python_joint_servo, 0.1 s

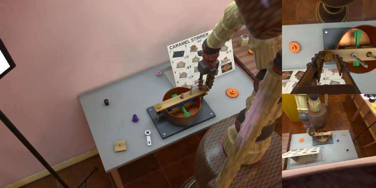R joints 24 0 40 112 0 28 170, 404 -163 979, -1 0 -100, 22 97 0, 36. Torso joints 309. Camera -149 565 2067, 52 -31 -79, -59 -81 -7
arm.servo_j([0.411, 0.007, 0.706, 1.949, -0.007, 0.486, 2.962])
arm.gripper.move(0.036)
torso.move(0.309)

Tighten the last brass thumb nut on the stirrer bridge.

arm.servo_j([0.411, 0.008, 0.706, 1.949, -0.007, 0.486, 2.961])
